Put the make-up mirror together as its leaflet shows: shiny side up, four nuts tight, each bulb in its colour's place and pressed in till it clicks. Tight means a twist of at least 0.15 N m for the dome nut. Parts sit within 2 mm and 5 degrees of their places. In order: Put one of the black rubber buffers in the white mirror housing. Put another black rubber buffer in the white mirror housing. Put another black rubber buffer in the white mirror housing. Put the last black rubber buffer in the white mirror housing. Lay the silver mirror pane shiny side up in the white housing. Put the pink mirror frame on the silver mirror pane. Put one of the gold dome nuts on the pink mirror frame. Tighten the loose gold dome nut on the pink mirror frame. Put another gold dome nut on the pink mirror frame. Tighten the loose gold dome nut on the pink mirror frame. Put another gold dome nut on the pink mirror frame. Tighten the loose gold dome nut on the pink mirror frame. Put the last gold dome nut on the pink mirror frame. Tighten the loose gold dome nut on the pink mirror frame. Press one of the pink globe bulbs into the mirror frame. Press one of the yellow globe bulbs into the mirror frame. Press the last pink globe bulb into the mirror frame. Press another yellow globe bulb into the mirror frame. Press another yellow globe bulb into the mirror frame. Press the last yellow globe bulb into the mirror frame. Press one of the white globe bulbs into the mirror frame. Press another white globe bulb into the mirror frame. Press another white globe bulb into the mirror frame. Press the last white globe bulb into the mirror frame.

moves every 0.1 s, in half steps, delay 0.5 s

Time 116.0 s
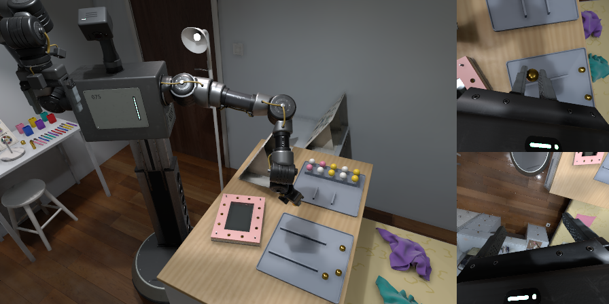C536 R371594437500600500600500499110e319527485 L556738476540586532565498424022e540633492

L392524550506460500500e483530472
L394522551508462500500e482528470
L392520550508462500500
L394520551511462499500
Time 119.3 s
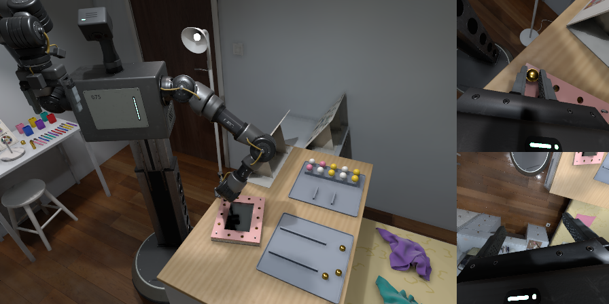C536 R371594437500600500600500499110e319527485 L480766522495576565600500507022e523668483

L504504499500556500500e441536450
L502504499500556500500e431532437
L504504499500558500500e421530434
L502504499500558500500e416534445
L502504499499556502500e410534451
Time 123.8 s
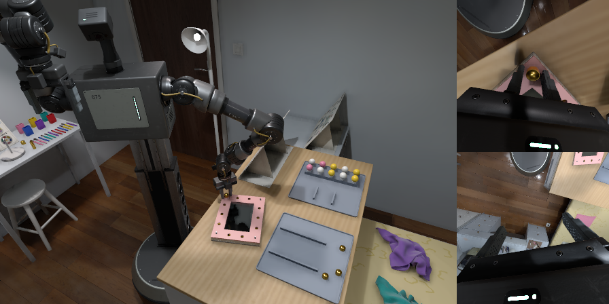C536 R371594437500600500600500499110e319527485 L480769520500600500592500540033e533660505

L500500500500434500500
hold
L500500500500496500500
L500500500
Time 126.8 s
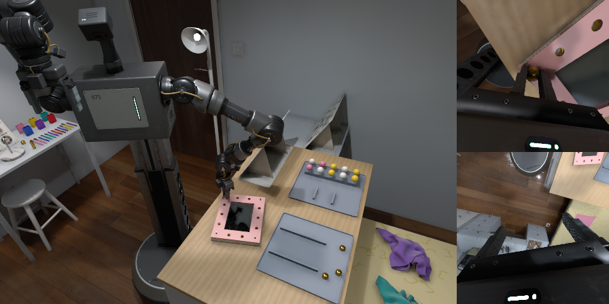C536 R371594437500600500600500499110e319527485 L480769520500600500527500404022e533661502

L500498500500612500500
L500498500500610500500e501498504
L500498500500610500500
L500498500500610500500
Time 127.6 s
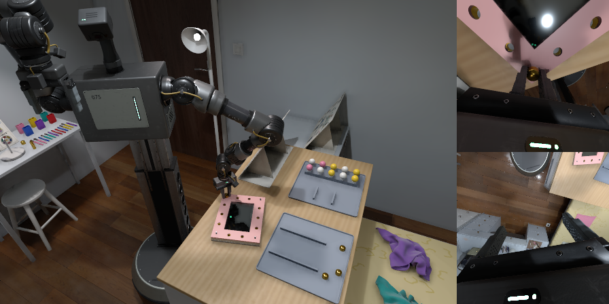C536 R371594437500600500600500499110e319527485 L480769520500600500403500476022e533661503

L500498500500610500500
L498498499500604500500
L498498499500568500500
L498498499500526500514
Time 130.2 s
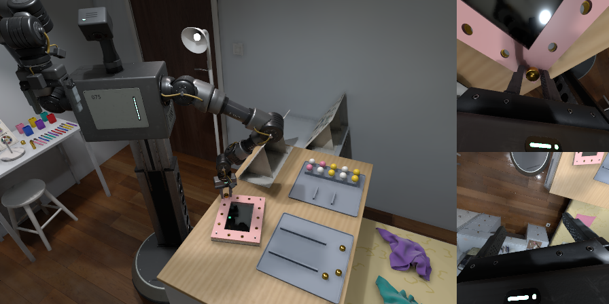C536 R371594437500600500600500499110e319527485 L480769520500600500408500460033e534660507

L500500500500392500500
L500500500500392500500
L499500502500392500500e501500504
L500500500500390500500
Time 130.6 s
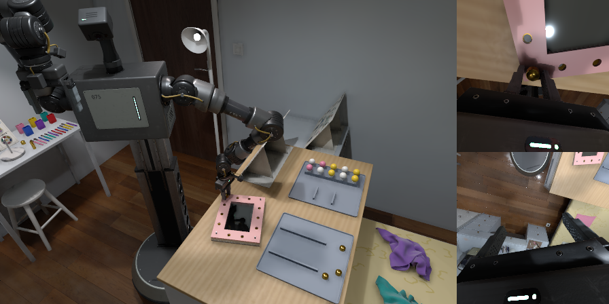C536 R371594437500600500600500499110e319527485 L480769520500600500464500407033e534659509

L498498499500392500500
L499498502500392500500
L500500500500392500500
L500500500500390500500
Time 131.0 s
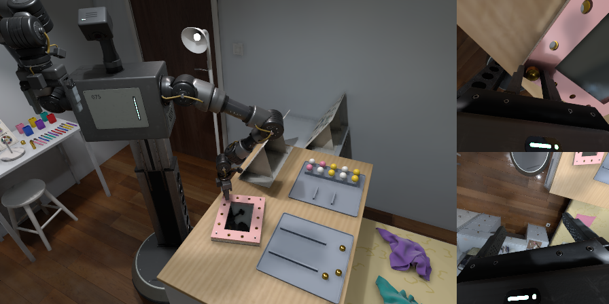C536 R371594437500600500600500499110e319527485 L480769520500600500540500408033e534659512

L500500500500392500500e501498502
L500500500500392500500
L500500500500392500500
L500500500500392500500
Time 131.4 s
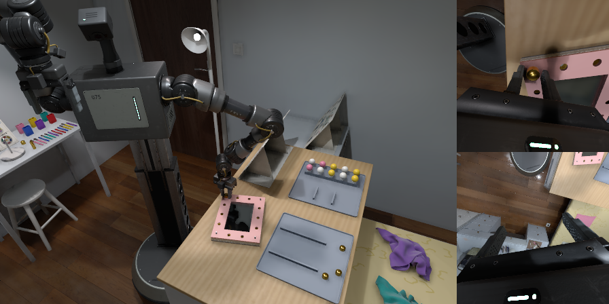C536 R371594437500600500600500499110e319527485 L480769520500600500593500464033e534659514

L498500499500394500500
L500500500500400500500
L500500500500434500500
L500500500500474500500
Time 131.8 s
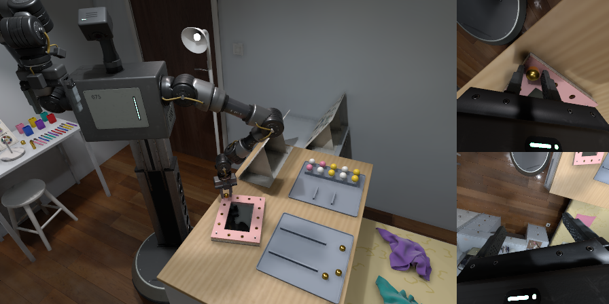C536 R371594437500600500600500499110e319527485 L480769520500600500595500532033e534659515

hold
hold
L500498500500500500479
hold
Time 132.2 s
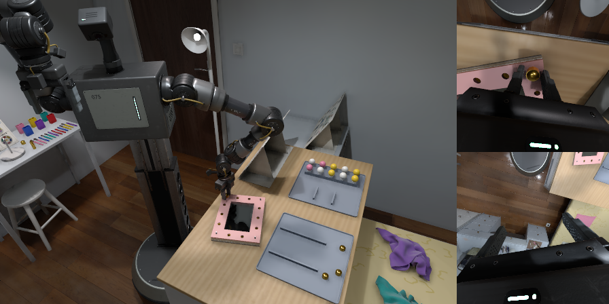C536 R371594437500600500600500499110e319527485 L480769520500600500548500588033e534659517

hold
hold
hold
hold
hold
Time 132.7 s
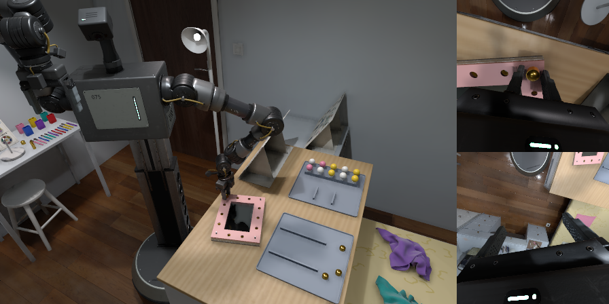C536 R371594437500600500600500499110e319527485 L480769520500600500546500589030e535659517

hold
L500500500500546500500e501500490
L500500500500592500500
L500500500500614500500
L500500500500616500500
L500500500500616500500
L500500500500616500500e500502485
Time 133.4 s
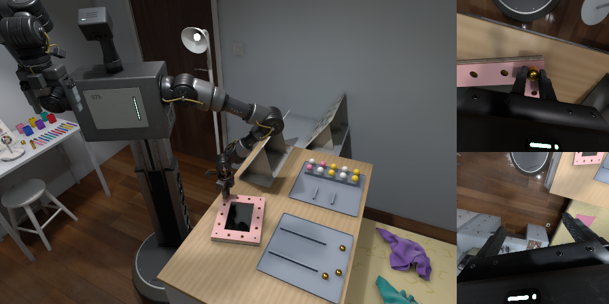C536 R371594437500600500600500499110e319527485 L480769520500600500548500588022e535659517

L500500500500614500500
L500500500500616500500
L500500500500614500500
L500500500500614500500
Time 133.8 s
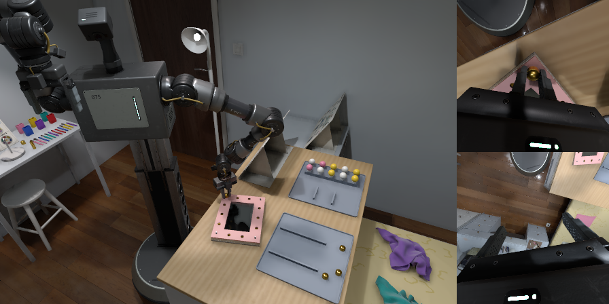C536 R371594437500600500600500499110e319527485 L480769520500600500597500526022e534659515

L500500500500614500500
L500500500500616500500e498500485
L500500500500616500500
L500500500500614500500
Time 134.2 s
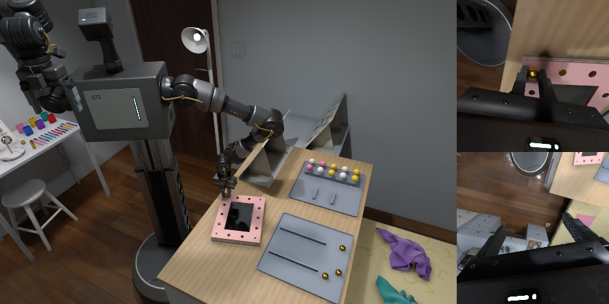C536 R371594437500600500600500499110e319527485 L480769520500600500584500445022e534659513

L500500500500614500500
L500500500500614500500
L500500500500616500500e498502485
L500500500500616500500
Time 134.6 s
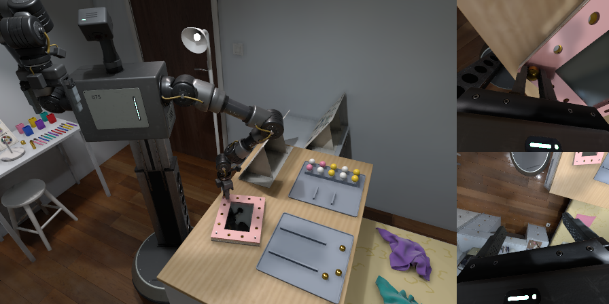C536 R371594437500600500600500499110e319527484 L480769520500600500517500401022e534659510

L500500500500616500500
L500500500500616500500
L500500500500614500500
L500500500500614500500e498504485
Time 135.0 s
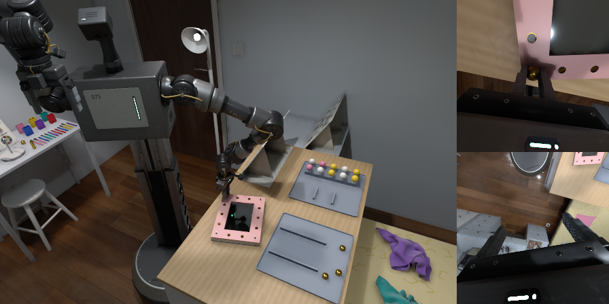C536 R371594437500600500600500499110e319527484 L480769520500600500439500421022e534660509

L500500500500616500500
L500500500500616500500
L500500500500614500500
L500498500500606500500e496502484
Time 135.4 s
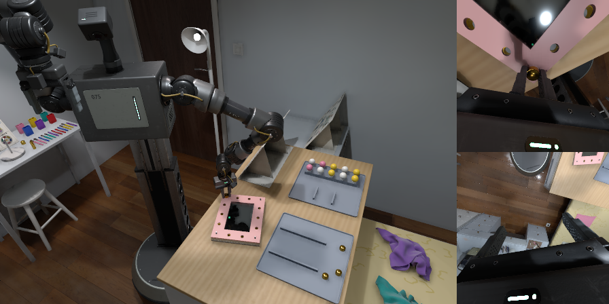C536 R371594437500600500600500499110e319527484 L480769520500600500402500482022e534660507

L500498500500568500500
L498498499500528500514
L498498499500504500511
hold
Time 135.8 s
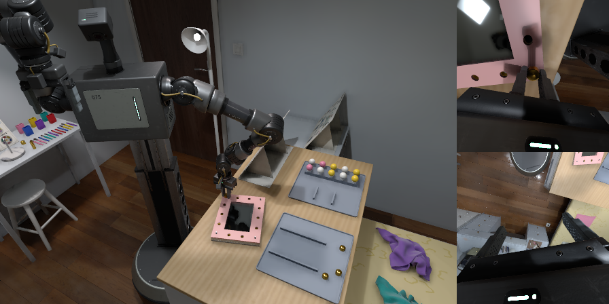C536 R371594437500600500600500499110e319527485 L480769520500600500427500569022e533660504

hold
hold
hold
L500500500
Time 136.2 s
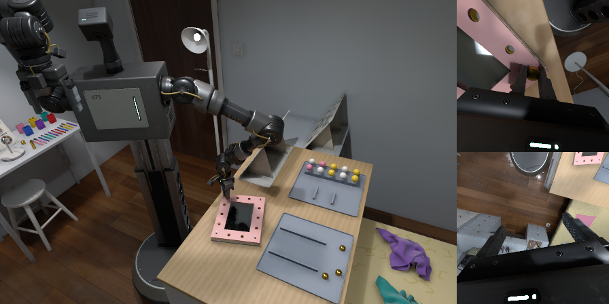C536 R371594437500600500600500499110e319527485 L480769520500600500460500592022e533661502

hold
hold
hold
L500500500500458500500
L500498500500414500500
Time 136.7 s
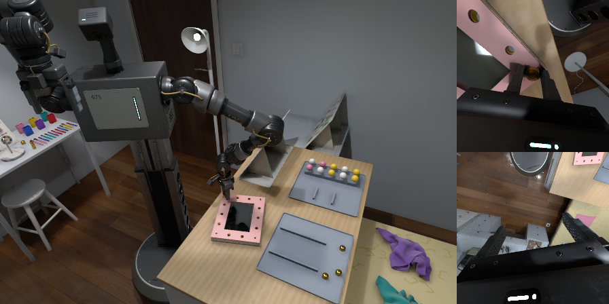C536 R371594437500600500600500499110e319527485 L480769520500600500460500592033e533661502

L499498502500392500500
L500500500500392500500
L500500500500392500500
L500500500500390500500e500500506
L500500500500392500500
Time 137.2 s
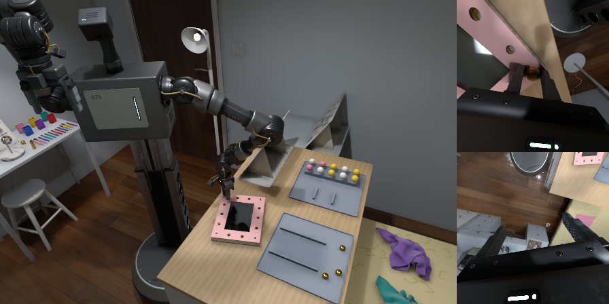C536 R371594437500600500600500499110e319527485 L480769520500600500443500582033e533660503

L498500499500392500500
L500500500500392500500
L500500500500392500500
L499500502500392500500
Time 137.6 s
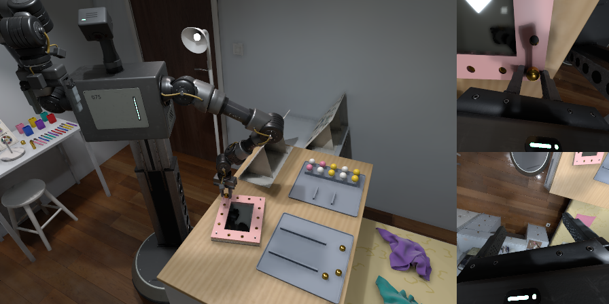C536 R371594437500600500600500499110e319527485 L480769520500600500402500518033e534660506

L499500502500390500500
L500498500500390500500e499500504
L501498498500394500500
L501500498500392500500
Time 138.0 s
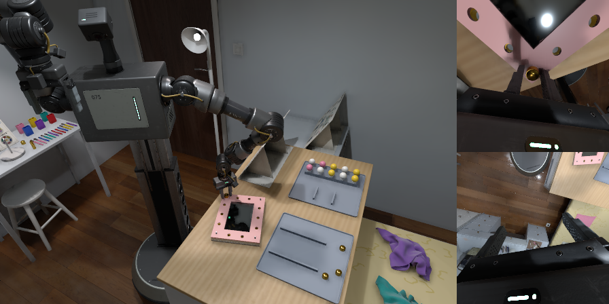C536 R371594437500600500600500499110e319527485 L480769520500600500418500443033e534660508

L500500500502390501500
L499500502502390501500
L500500500500392500500
L500500500500392500500
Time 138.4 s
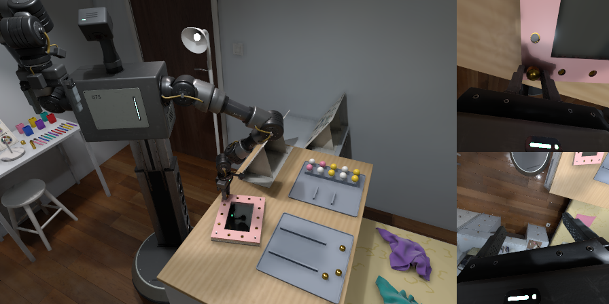C536 R371594437500600500600500499110e319527485 L480769520500600500482499402033e534659510

L500500500500392500500e501500504
L500500500500392500500
L498500499500392500500
L500498500500392500500
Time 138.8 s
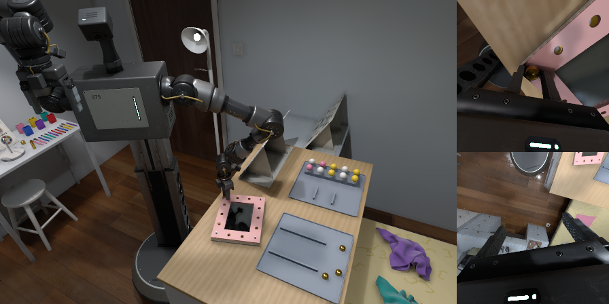C536 R371594437500600500600500499110e319527485 L480769520500600500557500418033e534659513

L500500500500398500500
L499500502500436500500
L498500499500474500500
hold
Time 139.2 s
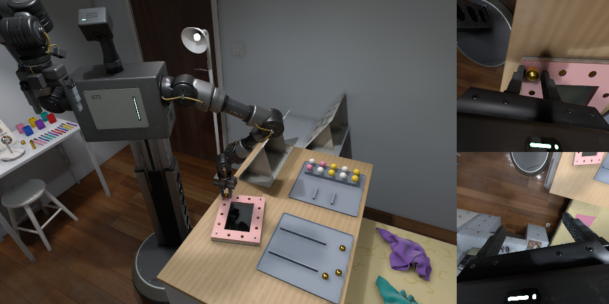C536 R371594437500600500600500499110e319527485 L480769520500600500598500482033e535659514

hold
hold
L499500502500500500479
hold
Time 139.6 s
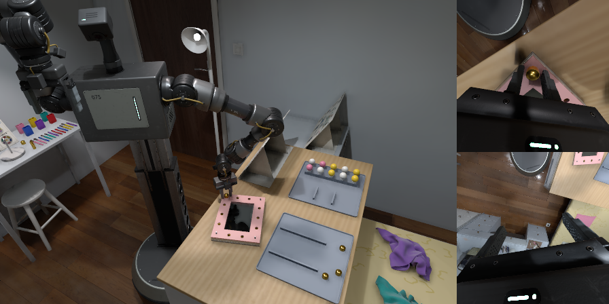C536 R371594437500600500600500499110e319527485 L480769520500600500593500538033e535659516

hold
hold
hold
hold
